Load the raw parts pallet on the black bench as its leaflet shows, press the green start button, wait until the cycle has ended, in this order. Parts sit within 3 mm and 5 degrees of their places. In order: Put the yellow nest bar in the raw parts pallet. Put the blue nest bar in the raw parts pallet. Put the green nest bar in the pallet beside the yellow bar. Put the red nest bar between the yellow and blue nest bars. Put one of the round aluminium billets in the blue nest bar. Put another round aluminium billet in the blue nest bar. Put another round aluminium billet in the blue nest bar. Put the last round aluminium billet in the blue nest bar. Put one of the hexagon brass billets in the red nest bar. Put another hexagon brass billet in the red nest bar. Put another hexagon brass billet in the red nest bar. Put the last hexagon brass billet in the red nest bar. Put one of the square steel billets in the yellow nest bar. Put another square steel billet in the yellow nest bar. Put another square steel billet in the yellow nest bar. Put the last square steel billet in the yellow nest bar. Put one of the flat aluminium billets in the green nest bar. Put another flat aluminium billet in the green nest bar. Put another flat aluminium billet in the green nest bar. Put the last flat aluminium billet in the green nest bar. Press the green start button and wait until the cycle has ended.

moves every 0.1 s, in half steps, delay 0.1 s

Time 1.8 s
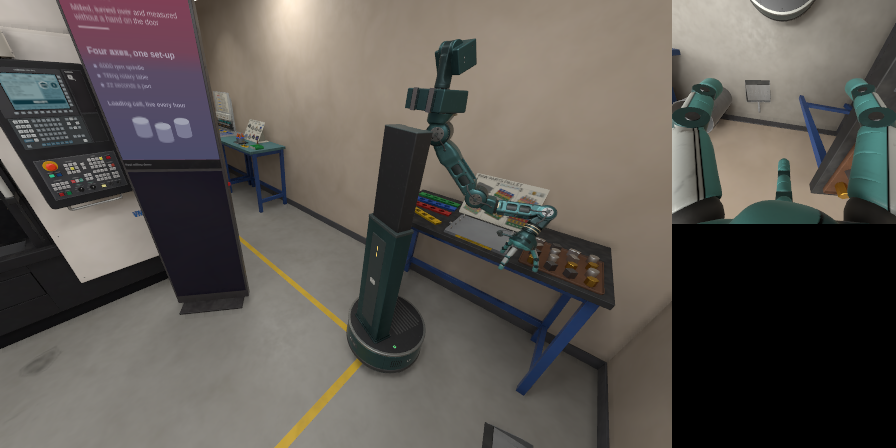C530 R704670465500600500589500545148t500416653i573542653m427542653e665610508

hold
R509498509500496500500t500506500i495497500m505497500
R523498524499490498500t500512500i490494500m510494500
R539496541499484498500i490494500m510494500
R549494558499480498500t500509500i491495500m509495500
R558492571498476496500t500506500i491495500m509495500
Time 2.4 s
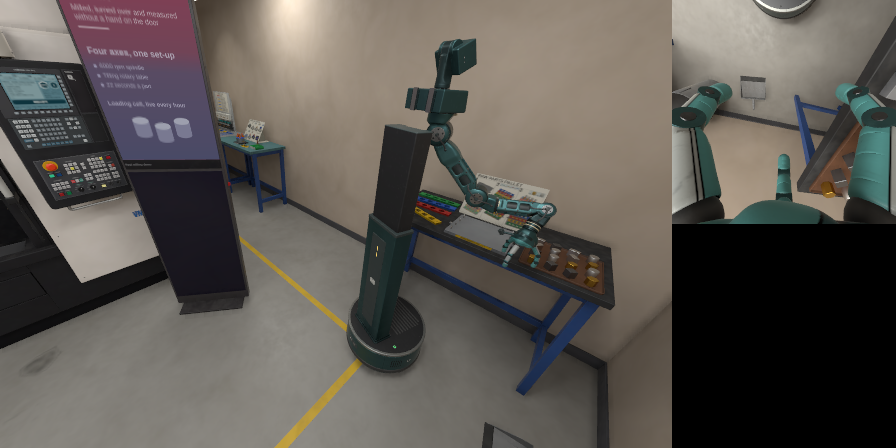C530 R710669471501600500585500552128t500427653i563536653m437536653e666610511

R562494583498472496500t500505500i491495500m509495500
R559496591498470496500t500505500i491495500m509495500
R555496596500470496500t500507500i491495500m509495500
R548496599500472496500t500508500i497498500m503498500
R542496602501472497500t500508500i496498500m504498500
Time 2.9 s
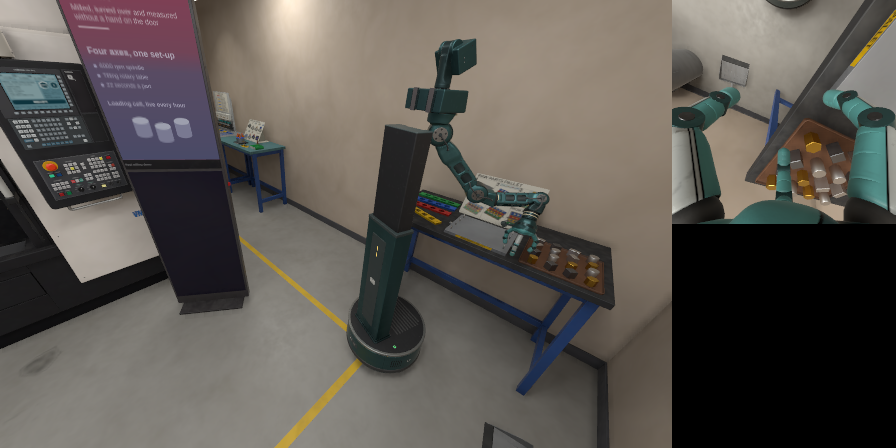C530 R726668494504600499569498573103t500437653i550529653m450529653e672610523

R537498605501470497500i500500499m500500499
R531498605501470497500t500505500i487492499m513492499
R524500609501470497500t500498500i498499500m502499500
R519500609501470497500t500502500
R512502608501470497500
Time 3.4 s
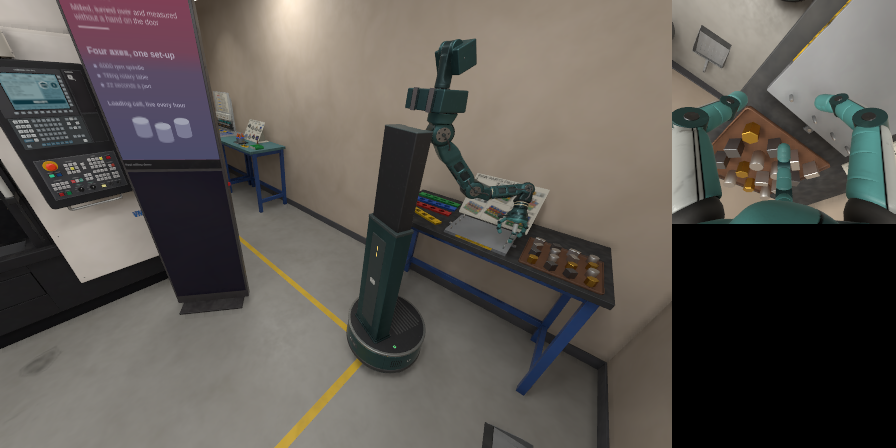C530 R734667522506600500547497588088t500443653i543525652m457525652e673611537

R506502609501470497500
R499504610501470497500
R493504611500470500500
R486506610500470500500
R480506607502470499500
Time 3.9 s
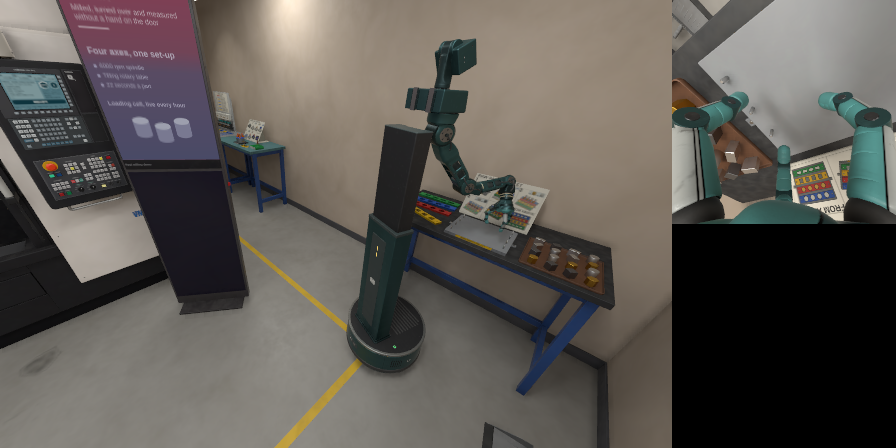C530 R735668551507600501521497598091t500445653i546527653m454527653e670612551

R473508606502470499500
R467508604500470500500
R460508603500470500500
R455510601501470502500
R449512595501470502500
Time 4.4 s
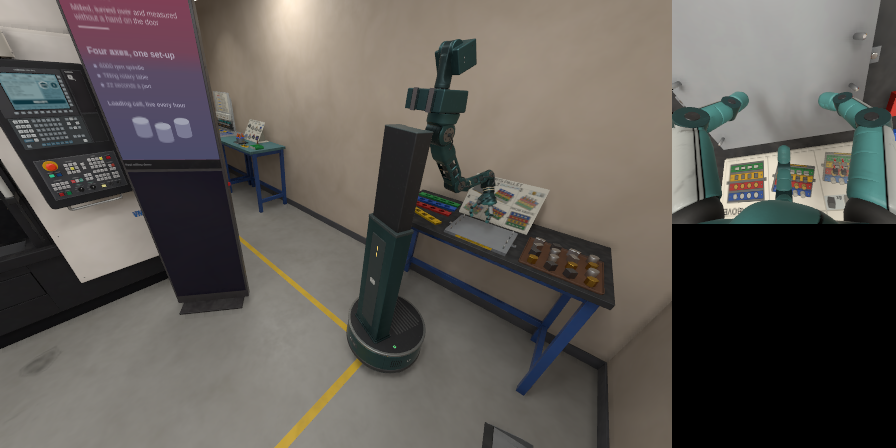C530 R727670579507600503493497600091t500445653i546527653m454527653e664614563

R444512593500470500500
R438512590500468500500
R433514585501468502500
R426516580501468502500
R422516575499470503500
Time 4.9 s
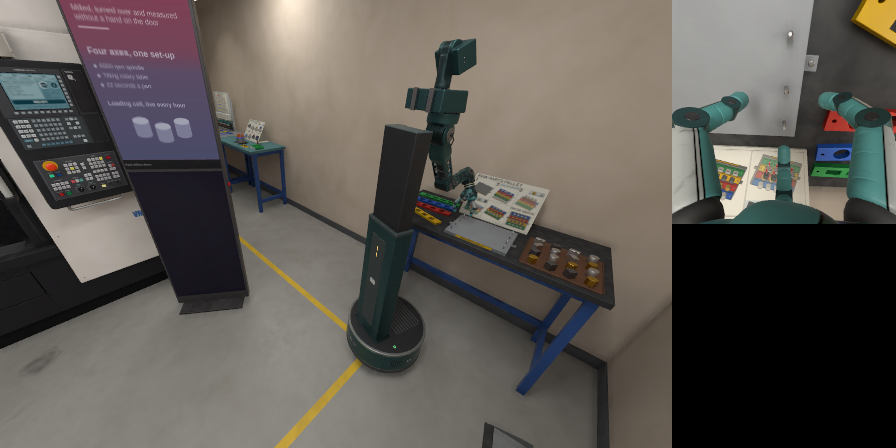C530 R711674603505600504465498594091t500445653i546527653m454527653e654617572

R416516569499470503500
R414516566499468503500
R411518558499468503500
R405520552498468501500
R402522545496466502500
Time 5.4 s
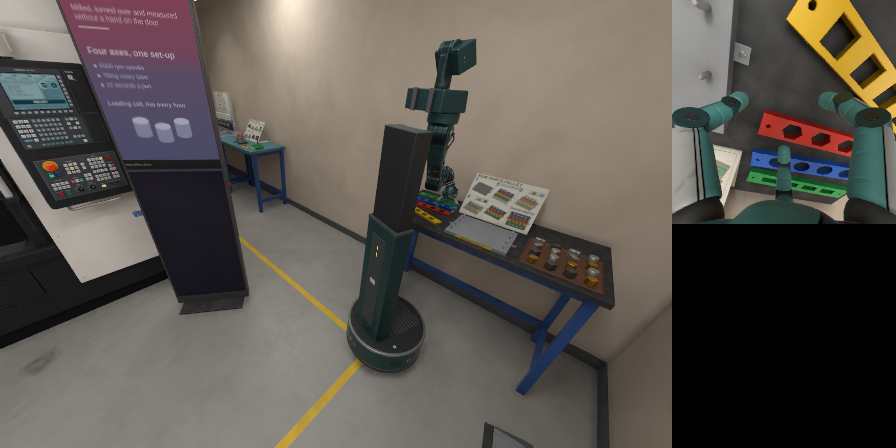C530 R688679621502600504440499580091t500445653i546527653m454527653e641620577

R399522540497466504500
R405520530497470504500
R416518520496474502500
R435516513498478501500
R450512507499484503500
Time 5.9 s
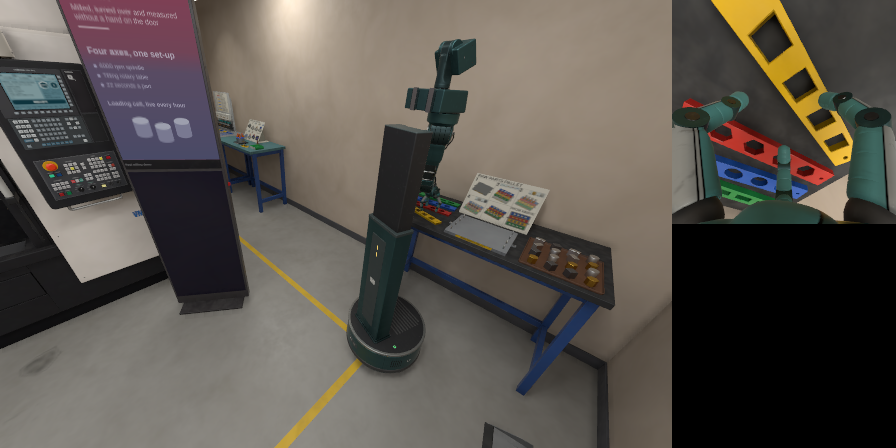C530 R663684629501600500420500560091t500445653i546527653m454527653e629623577

R470506504499490503500
hold
hold
hold
R500504500
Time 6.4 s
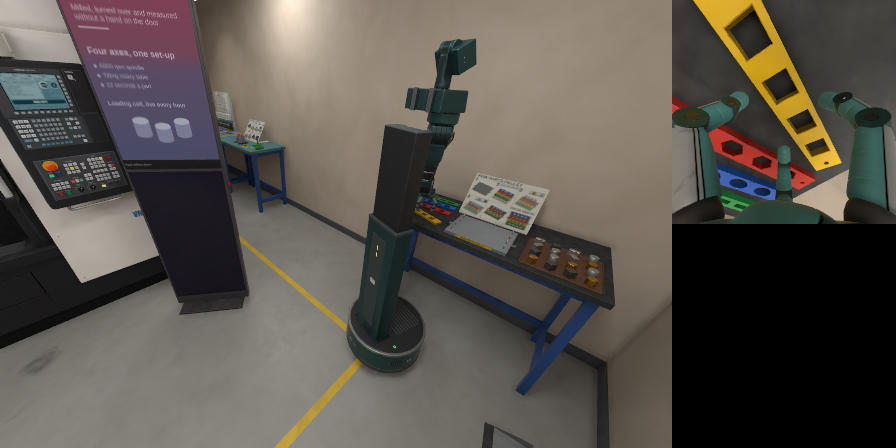C530 R658685630500600500416500555091t500445653i546527653m454527653e626624576

R500508500
R500510500
R500512500
R500512500
R500512500
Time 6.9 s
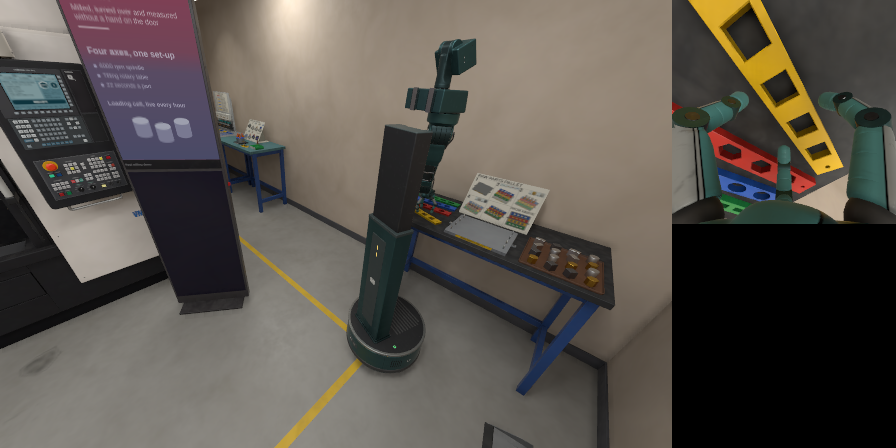C530 R658688630500600500416500555091t500445653i546527653m454527653e626624576

R501510502
R501512502
R500512500
R500512500
R500510500
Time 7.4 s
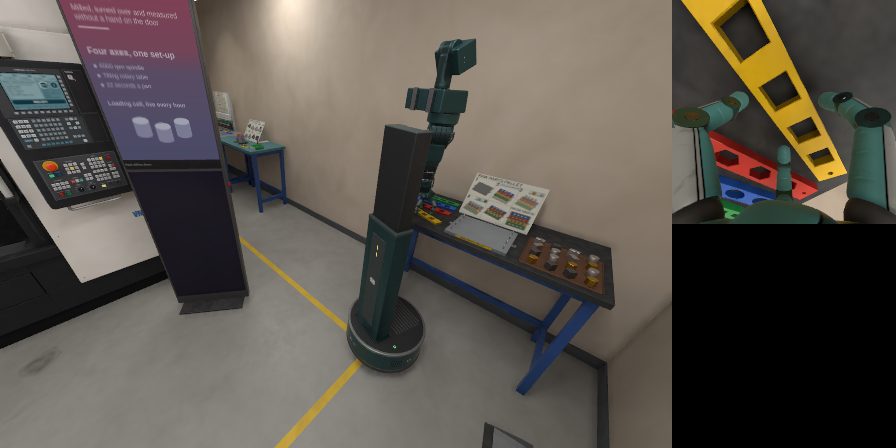C530 R658691630500600500417500555091t500445653i546527653m454527653e626623577

R501510502
R500512500
R500508500
hold
hold
Rt500503500i497498500m503498500
